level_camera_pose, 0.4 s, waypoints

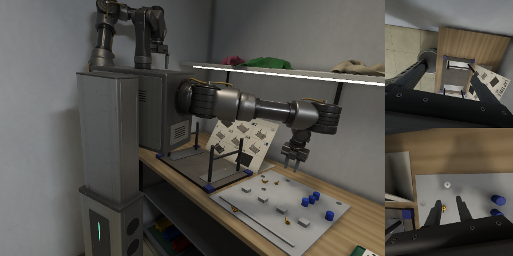R 511 472 1002, 6 97 23, 78 10 -62, 34. L -201 45 1339, 0 100 0, 83 0 55, 110. Base. Camera 573, 2 29 96, 100 -6 0
R628618501506597523578510438034 L450511585500600500583500555110 B500500500

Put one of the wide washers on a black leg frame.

R633629511516596522581501441034
